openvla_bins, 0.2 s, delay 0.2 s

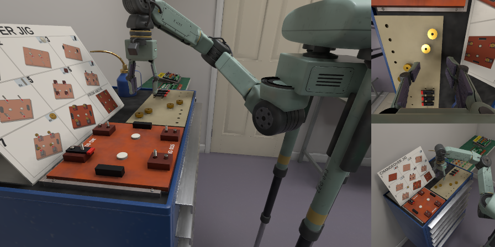R -137 -116 643, -3 91 42, -99 -7 9, 60. Base. Camera 260, 3 -90 -43

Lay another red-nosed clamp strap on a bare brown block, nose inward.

137 120 163 128 128 128 127 128 128 128
